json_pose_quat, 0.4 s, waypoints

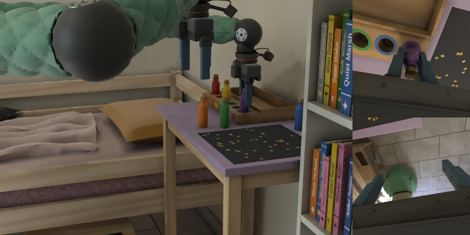R 663 -330 1016, 0 0 -100, 0 -100 0, 110. L 948 -48 846, 0 0 -100, -7 -100 0, 26. Base. Camera 194 -1469 1249, 33 90 -27, 94 -35 -1
{"right": {"position": [0.663, -0.330, 1.016], "rotation": [0.001, -1.000, 0.000, 0.001], "gripper": 0.110}, "left": {"position": [0.948, -0.048, 0.846], "rotation": [0.000, -0.999, 0.035, 0.000], "gripper": 0.026}, "base": [0.000, 0.000, 0.000]}

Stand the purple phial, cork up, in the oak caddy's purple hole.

{"right": {"position": [0.662, -0.330, 1.015]}, "left": {"position": [0.948, -0.048, 0.842], "rotation": [-0.001, -0.999, 0.035, 0.001], "gripper": 0.017}}
